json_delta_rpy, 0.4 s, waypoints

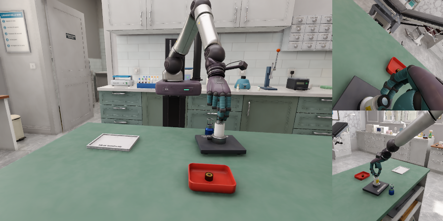R 606 212 961, 0 0 -100, 100 5 0, 19, tips 15 29 124, 24 63 126, 6 64 125, -10 42 59, -21 40 53. Camera 1222 89 1131, -96 -11 -25, -11 99 1

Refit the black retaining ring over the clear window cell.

{"arm": {"position": {"x": 0.0, "y": 0.0, "z": -0.4}, "grip": 0.28, "thumb": {"thumb_x": -0.1, "thumb_y": -4.5, "thumb_z": 0.0}, "index": {"index_x": 0.1, "index_y": 4.0, "index_z": 0.0}, "middle": {"middle_x": 0.0, "middle_y": 4.0, "middle_z": -0.1}, "ring": {"ring_x": -0.1, "ring_y": 0.1, "ring_z": -0.1}, "little": {"little_x": 0.2, "little_y": 0.0, "little_z": -0.1}}}
